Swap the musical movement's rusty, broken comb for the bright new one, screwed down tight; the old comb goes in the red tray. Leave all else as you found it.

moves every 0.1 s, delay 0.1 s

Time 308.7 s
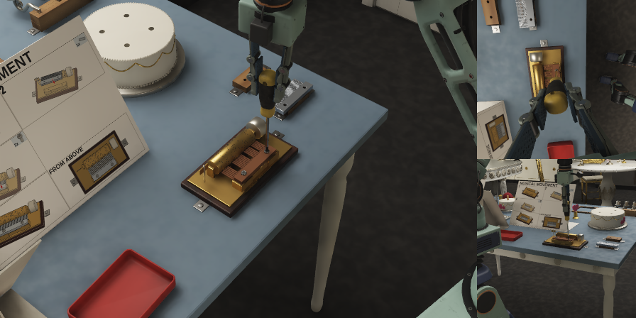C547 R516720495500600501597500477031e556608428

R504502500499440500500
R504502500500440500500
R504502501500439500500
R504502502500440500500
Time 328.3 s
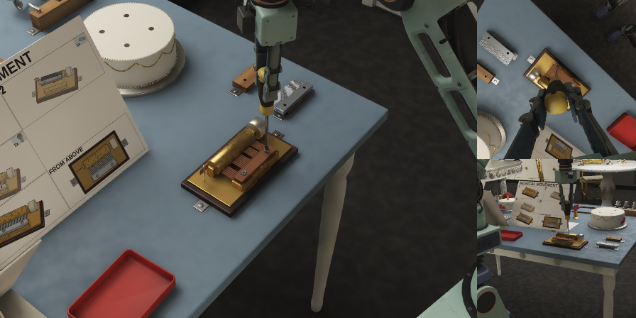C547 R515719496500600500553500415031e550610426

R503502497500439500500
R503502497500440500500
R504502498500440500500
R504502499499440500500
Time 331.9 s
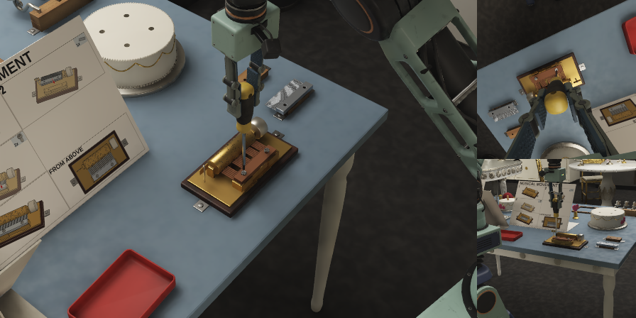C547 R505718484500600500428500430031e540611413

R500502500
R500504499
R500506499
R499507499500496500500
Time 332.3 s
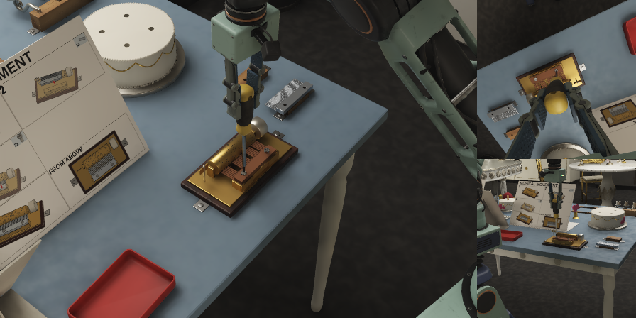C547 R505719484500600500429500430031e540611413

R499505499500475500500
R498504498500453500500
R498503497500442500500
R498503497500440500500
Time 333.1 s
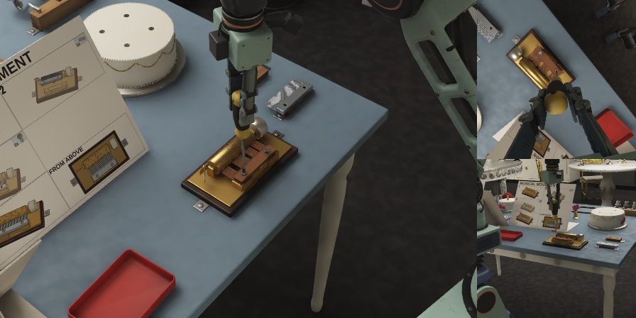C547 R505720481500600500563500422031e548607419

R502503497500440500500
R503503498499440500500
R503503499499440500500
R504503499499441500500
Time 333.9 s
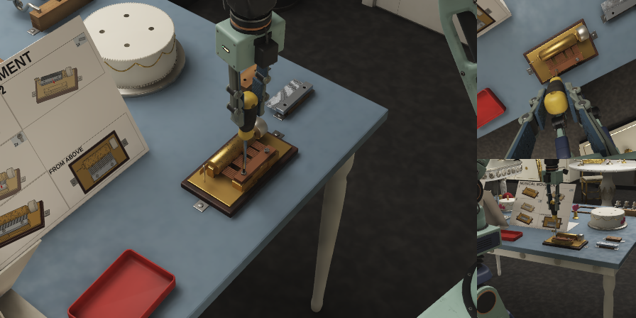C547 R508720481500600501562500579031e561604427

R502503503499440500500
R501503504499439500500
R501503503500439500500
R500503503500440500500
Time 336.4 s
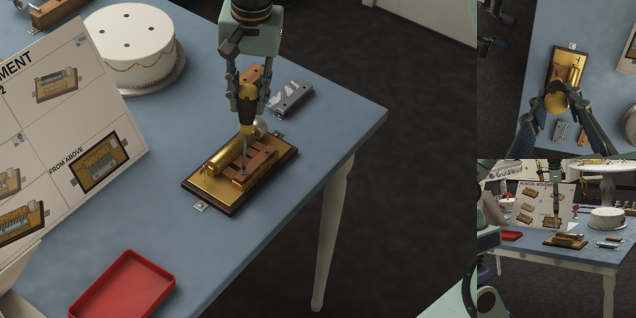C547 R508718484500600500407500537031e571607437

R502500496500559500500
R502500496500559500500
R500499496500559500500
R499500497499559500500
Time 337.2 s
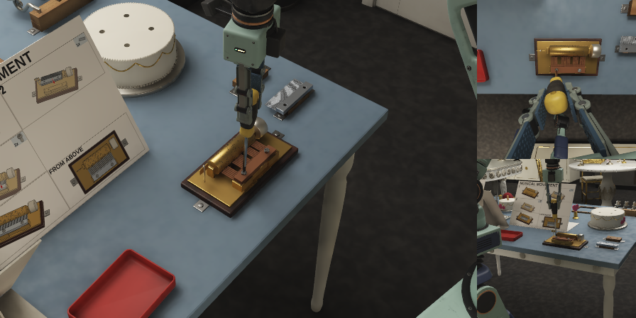C547 R508718481500600500556500583031e560604426

R496500499500560501500
R497500500499559500500
R497500500499558500500
R496500501500559500500
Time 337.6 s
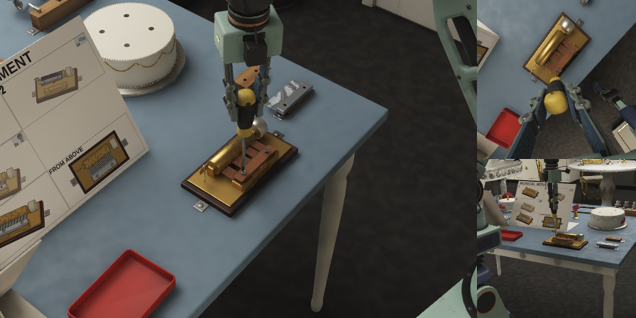C547 R506718480500600499600500508031e555605422

R496499502501560500500
R497500503500559500500
R498500503500559501500
R499500504500559501500
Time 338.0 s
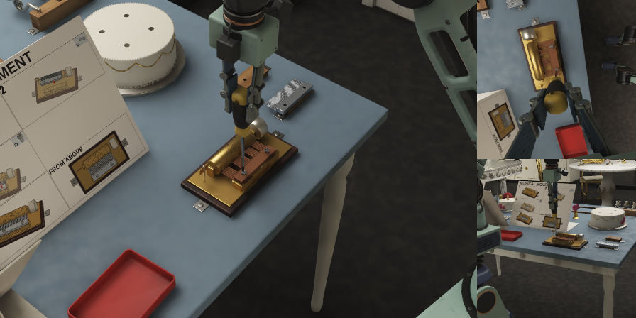C547 R505718481500600499568500427031e549607418

R500499504500559500500
R501500504500559500500
R502501503500559500500
R502500503500560500500
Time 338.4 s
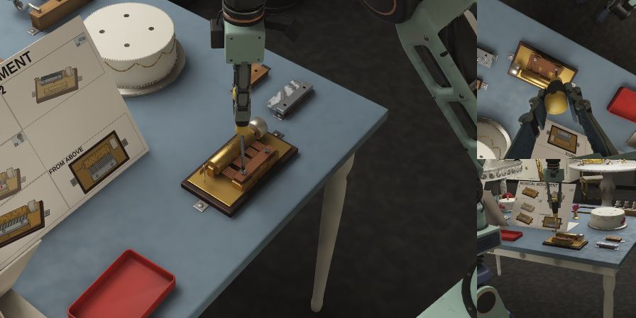C547 R505718483500600500485500401031e543609415

R502500503500555500500e491505495
R502501501500533500500
R501502500500512500500
R500504500
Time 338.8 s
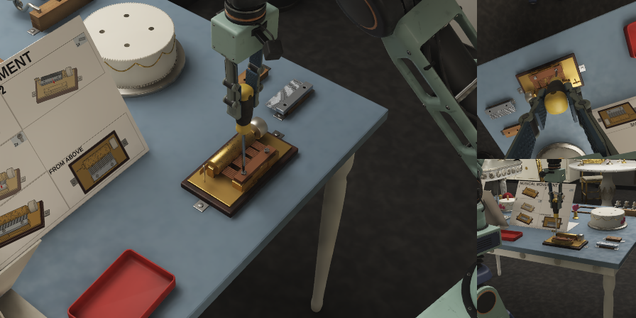C547 R505719484500600500429500430031e541610413

R500505500500496500500
R499503499500475500500
R498502497500453500500
R498502497500442500500
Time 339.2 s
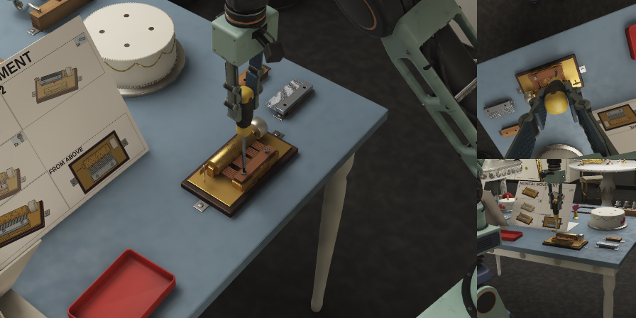C547 R505720484500600500449500414031e542610415

R498502497500441500500
R499502497499441500500
R500502497499441500500
R501502496500439500500
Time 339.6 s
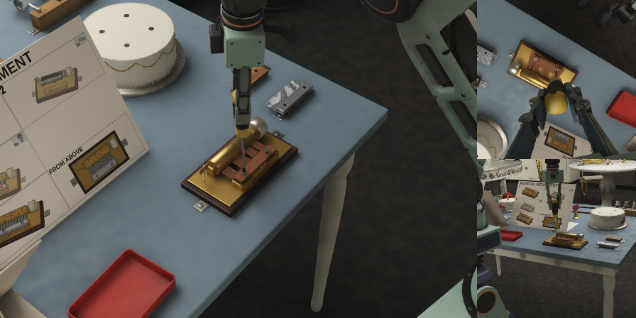C547 R504720482501600500534500406031e548607419

R502502496500440501500
R503502498499440500500
R503502499499441500500
R503502499499440500500
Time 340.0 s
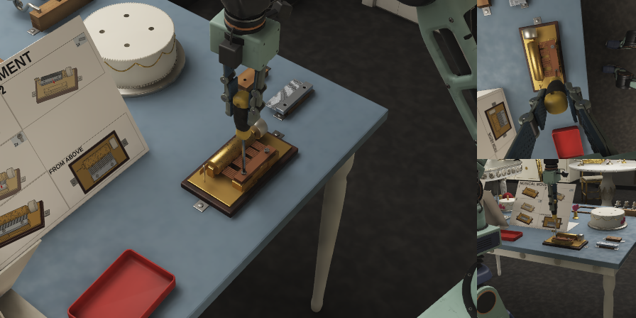C547 R505720481500600500595500468031e554605422

R503502499500440500500
R503502500500440500500
R504502500500439500500
R503502502499440500500
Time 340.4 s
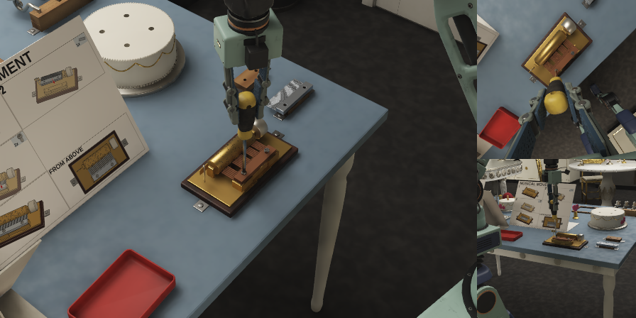C547 R507720480500600501584499555031e560604426

R503502502499441500500
R502502503500440500500
R502502503500440500500
R501502504500440500500
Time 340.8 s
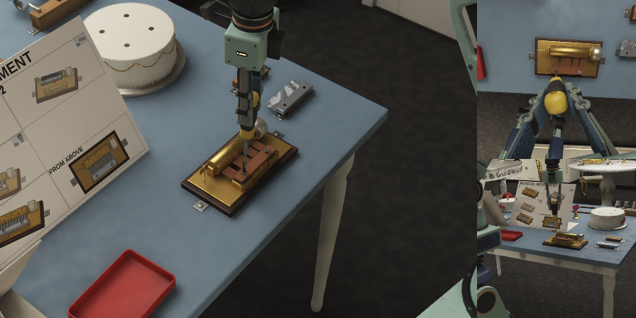C547 R508720481500600501510499599031e565605431

R500502504500439500500
R499502503500440500500
R498502503500441500500
R498502503500441500500
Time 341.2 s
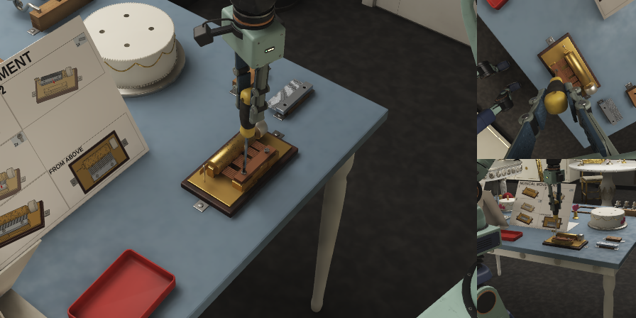C547 R508720483500600500428500570031e570608437

R497502502500440500500
R497502502500440500500
R497502501500441500500
R497502500500440500500
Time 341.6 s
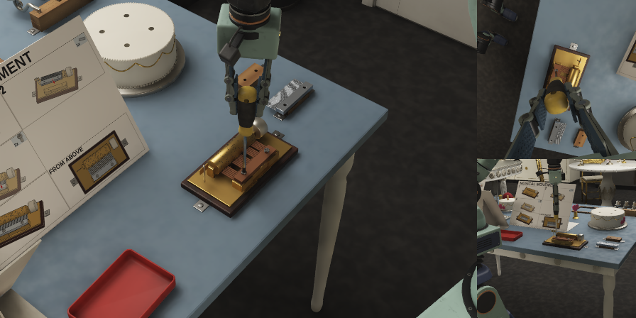C547 R506720484500600500401500487031e574611443

R497502500500445500500
R498502500499465500500
hold
hold
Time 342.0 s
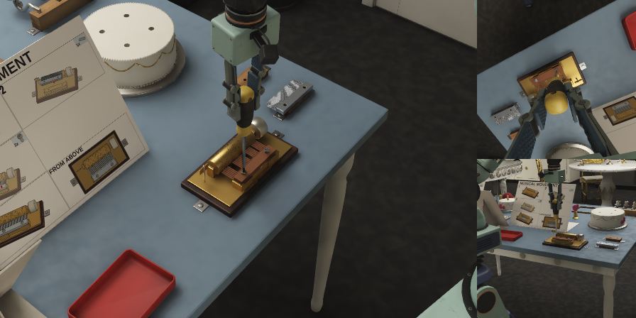C547 R505719484500600500428500430031e576614447

hold
R500498500
R501495500500504501500
R502495500500525501500
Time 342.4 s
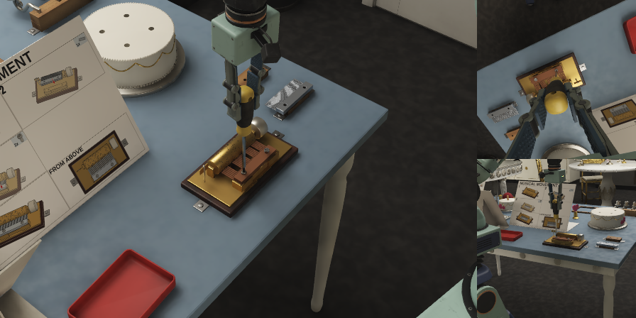C547 R505719484500600500428500431031e577613446

R504498501499547500500
R503500501499557500500
R503499500500558500500
R504499498500559500500
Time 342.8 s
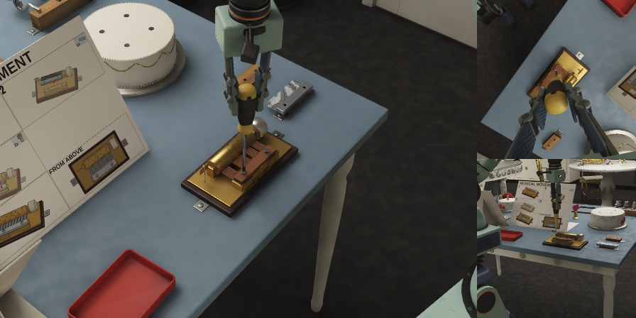C547 R507718484500600499400500493031e573609441

R503499498500558500500
R502500497500559500500
R502500496499559500500
R501499496499559500500
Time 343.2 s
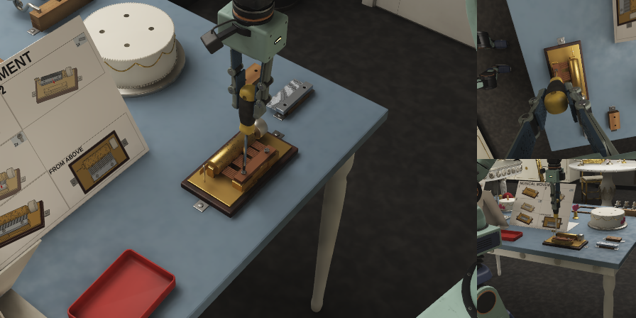C547 R508718483500600500432500573031e569606435

R500499496500559500500
R499500496500559500500
R499500496500558500500
R498500497499560500500
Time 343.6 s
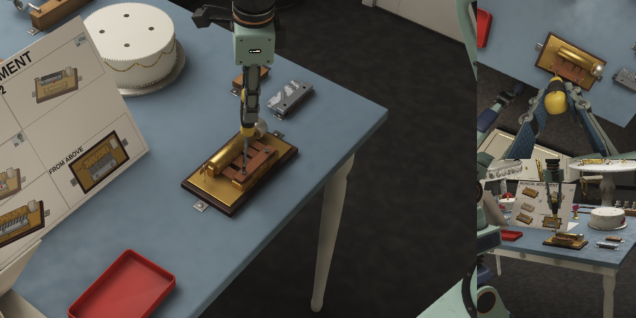C547 R508718481500600500515500599031e564604429

R497500498499559500500
R497500499500558500500
R496500499500559501500
R496499499500560501500
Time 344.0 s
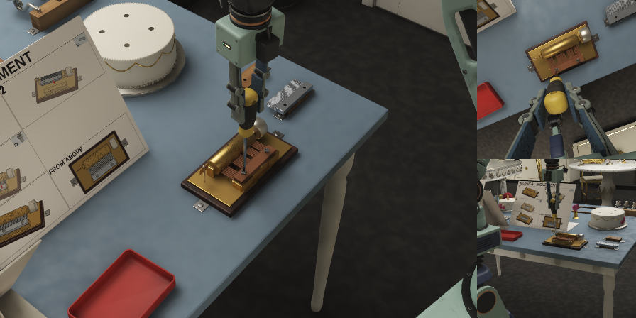C547 R507718480500600500587500550031e558604425

R496500500500559500500
R496500501500559500500
R497500502500559500500
R498499503500559501500
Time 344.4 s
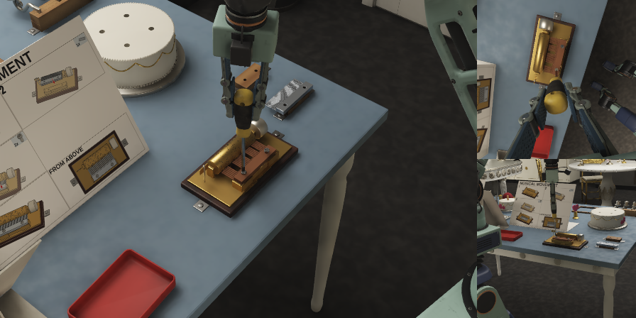C547 R505718481500600500593500463031e552605420

R498500503500559501500e490503495
R499500504500559500500
R500500504500558500500
R500500504500559501500
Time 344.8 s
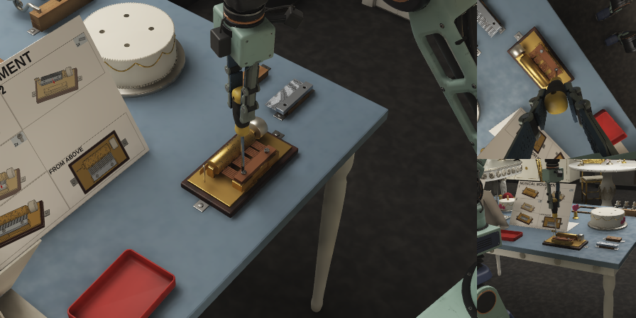C547 R505718482500600500529500404031e547607418

R502500504500559500500
R503500503500560500500
R502500502500555500500
R502501501500534500500
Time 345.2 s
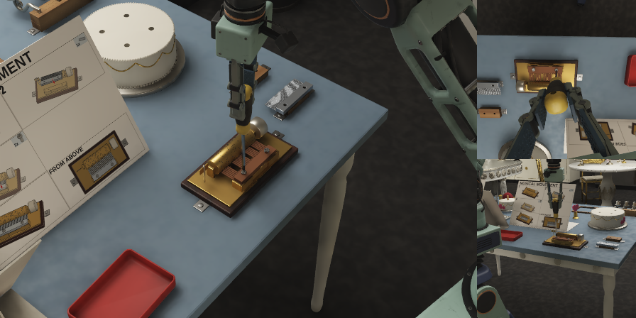C547 R505718484500600500444500417031e542610414

R500502501500512500500
R500504500
R500505500500496500500
R499503499500475500500
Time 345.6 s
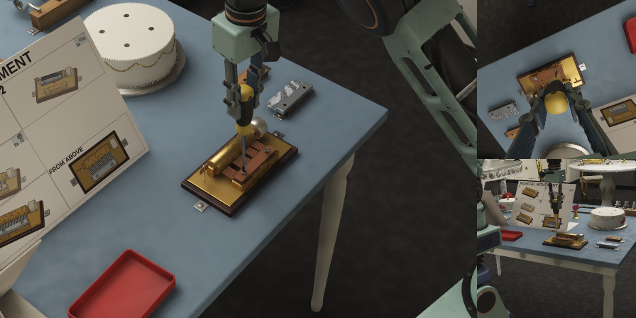C547 R505719484500600500429500430031e541610414

R497502498500453500500
R498502497500442500500
R498502497500439500500
R499502496500439500500
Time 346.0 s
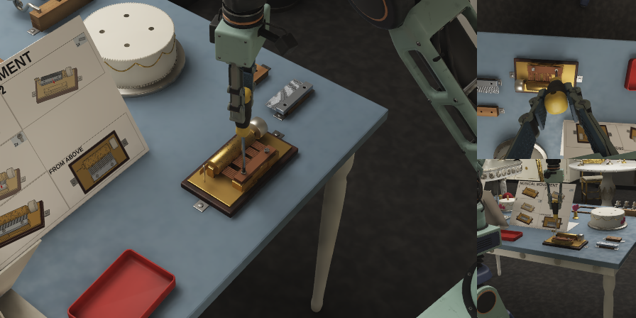C547 R504719483501600500490500400031e545608417

R500502496500441500500
R501502497499440501500
R502502497499439500500
R502502497499440500500
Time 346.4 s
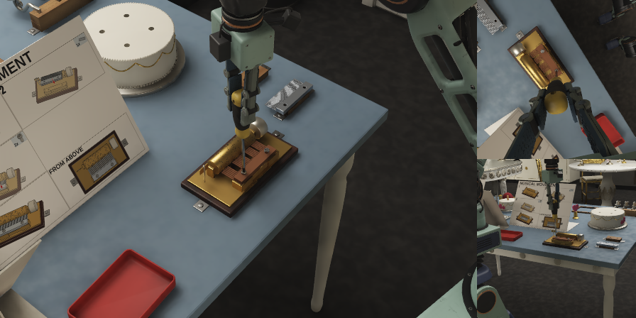C547 R505719481501600500572500430031e551606421

R503502497500440500500
R504502498499440500500
R504502499499439500500
R504502500499440500500
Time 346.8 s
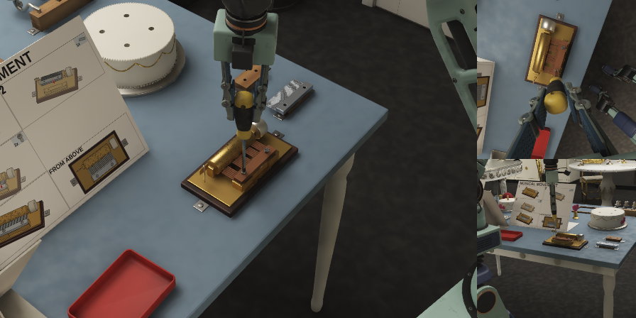C547 R506719480500600501599500512031e557605424

R503502501500440500500
R503502501500440500500
R503502502500439499500
R502502503499440500500
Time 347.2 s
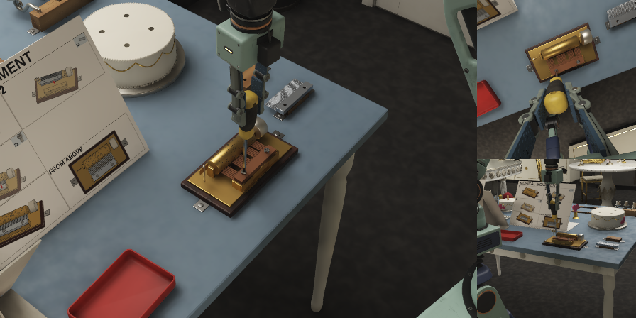C547 R508719481500600501552499585031e563604429

R502502504499440500500
R501502503500440500500
R500502503500440500500
R499502503500439499500
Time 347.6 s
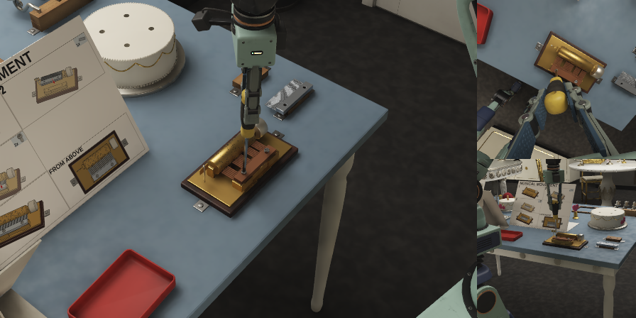C547 R508719482500600500466500594031e568606435

R499502503500440500500
R498502503500440500500
R497502503500439500500
R497502502500439500500
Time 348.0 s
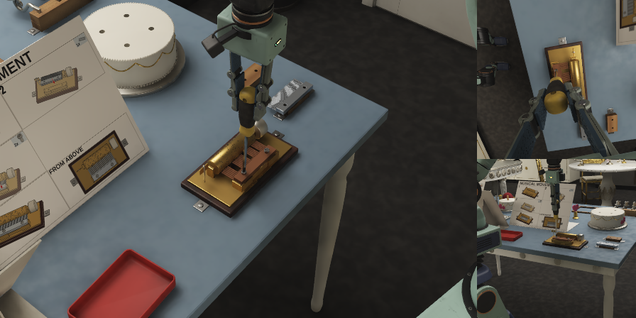C547 R507719484500600500405500532031e572609440

R497502501500440500500e514511517
R497502500500440500500
R497502500500445500500
R498502500500464500500
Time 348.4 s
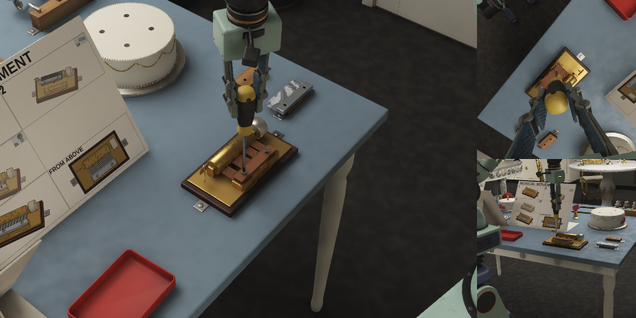C547 R506719484500600500415501447031e577613447

hold
hold
hold
R500498500
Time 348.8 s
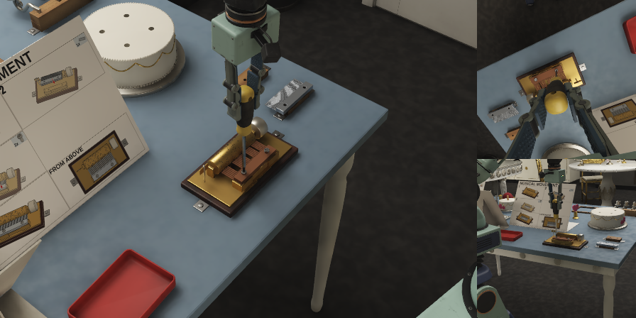C547 R505719484500600500428500430031e577614447

R501495500500503501500
R502495501499524501500
R503497501499547500500
R503499500500557500500
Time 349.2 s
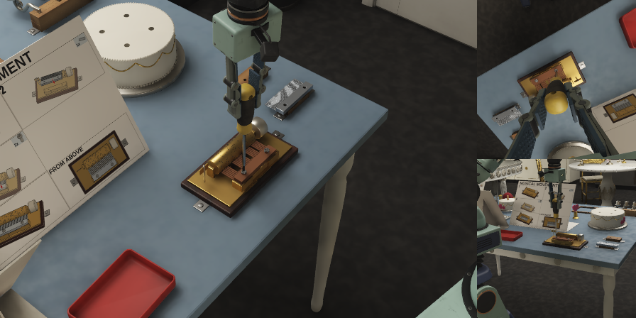C547 R506718484499600499413499450031e576612445

R504500499500560500500
R504499499500559500500
R503499498499559500500
R502500497500559500500
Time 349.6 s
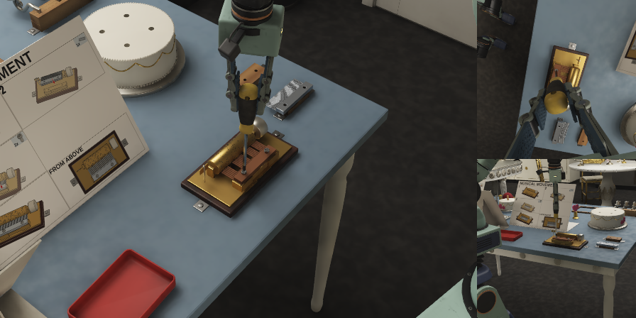C547 R508718484500600500407500536031e572608439

R502500497500559500500
R501499496500559500500
R500499496499560500500
R499500496499559500500
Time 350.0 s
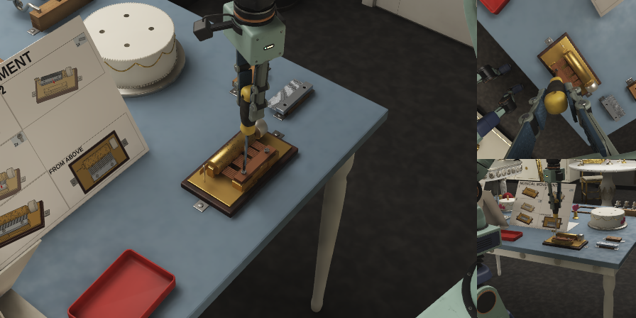C547 R508718482500600500471500596031e567605433

R498500497500558500500
R498500497500559500500
R497500497500559501500
R497500498500559501500
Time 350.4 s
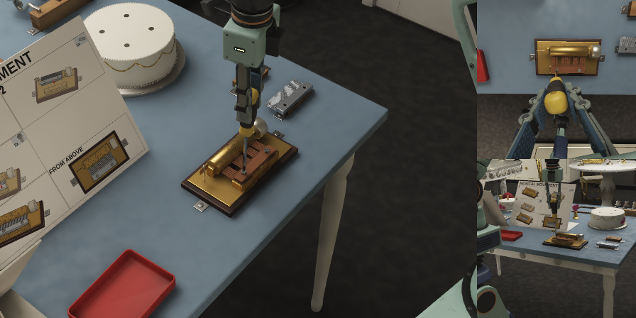C547 R508718481500600500556500583031e562604427

R497499499499559500500
R496499500499559500500
R496500500500560500500
R496500501500559500500
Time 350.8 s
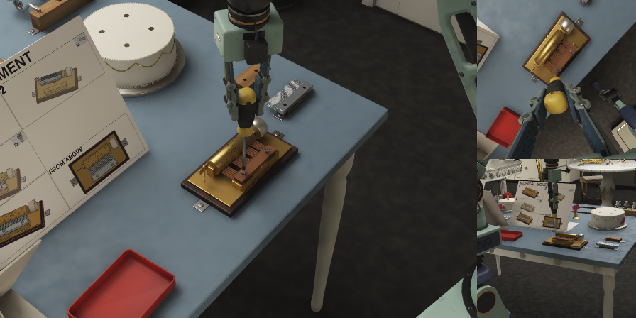C547 R506718480500600499600500508031e556604423

R497500502500559501500
R498500503500558501500
R498500503500560500500
R498500503500560500500
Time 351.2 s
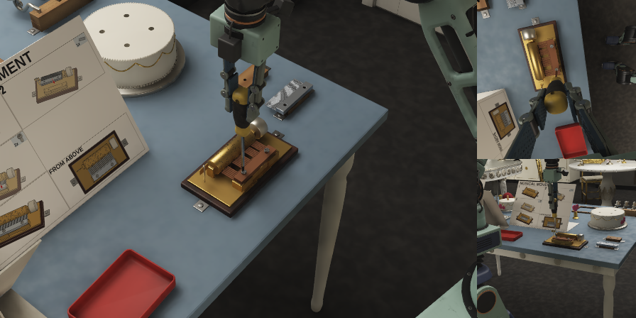C547 R505718481499600500568500427031e550606419

R499500504500559500500
R501499504500559500500
R502500504500559500500
R503501503500559500500
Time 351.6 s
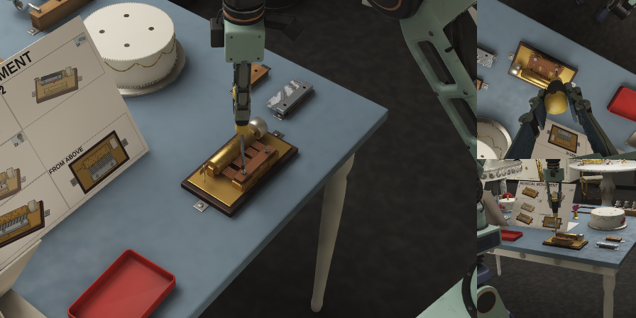C547 R505718483500600500485500401031e545608416

R502500502500555500500
R502501501500535500500
R501502501
R500504500
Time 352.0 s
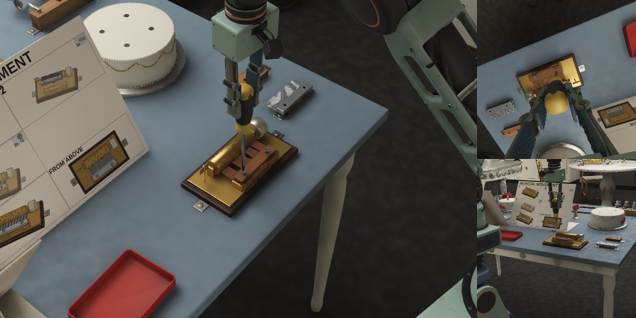C547 R505718484500600500429500430031e541610414

R499505500500496500500
R499503499500476500500
R498502498500453500500
R498502497500442500500
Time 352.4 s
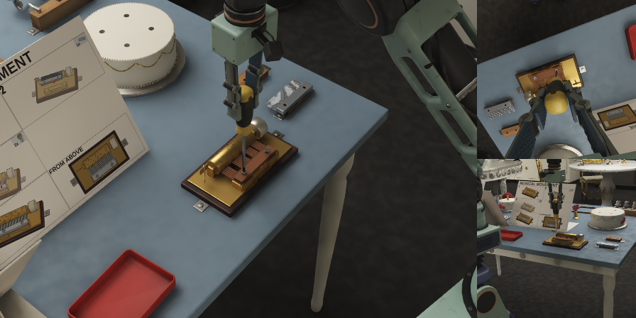C547 R505719484500600500448500415031e543609415

R498502497500440500500e517493512
R499502496500439500500
R501502497499440501500
R501502497499439501500
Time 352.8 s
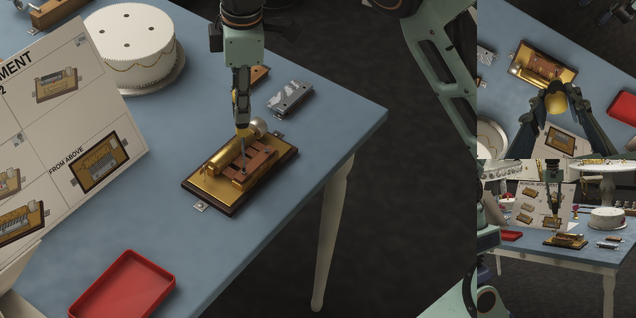C547 R504719482501600501534500406031e549607420

R501502497500440500500
R502502497500440500500
R503502498499440500500
R503502499499440500500
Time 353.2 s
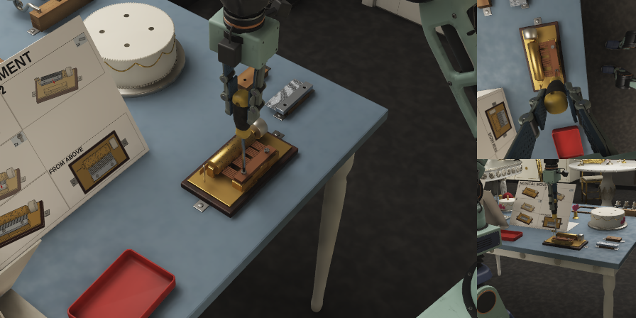C547 R505719481500600501595500468031e555605423

R503502499500440500500
R504502499500440500500
R504502500500439500500
R503502502499440500500
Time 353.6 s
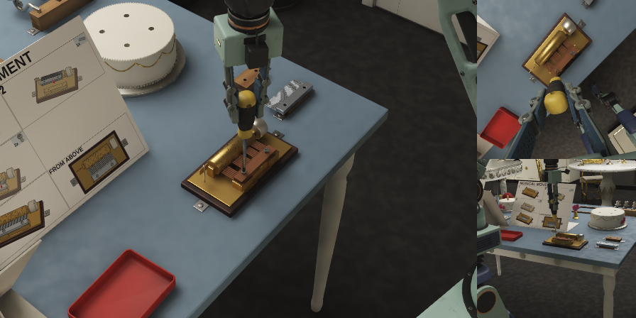C547 R507719480500600501584500554031e561604427

R502502502499440499500
R502502503500440499500
R502502503500439500500
R502502504500440500500
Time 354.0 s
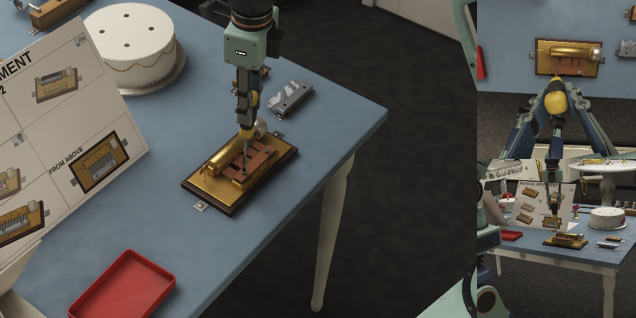C547 R508719481500600501510499599031e566605432

R500502504500440500500
R499502503500439499500
R499502503500439500500
R499502503500440500500
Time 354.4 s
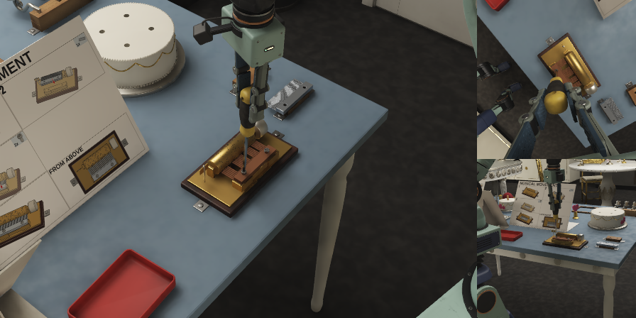C547 R508719483500600500429500570031e571607438

R498502503500439500500
R497502502500440499500
R497502501500441500500
R497502500500440500500
